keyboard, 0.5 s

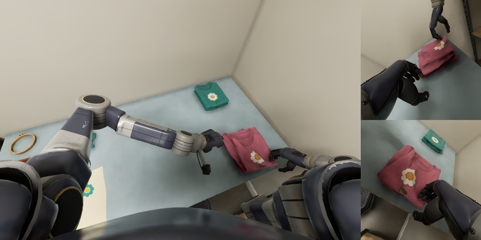R 458 651 156, -5 99 -16, -35 13 93, 37, tips 15 21 124, 21 73 125, 4 73 126, -13 73 122, -27 75 109. L 147 587 215, 16 98 8, -89 17 -42, 40, tips 15 -20 124, 21 -74 125, 4 -75 125, -13 -75 122, -28 -77 109. Base. Head 0 58. Camera 730, 0 85 53, 100 0 0

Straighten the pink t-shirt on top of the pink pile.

R> d4 r41 w11 i3 e2 j1 x1
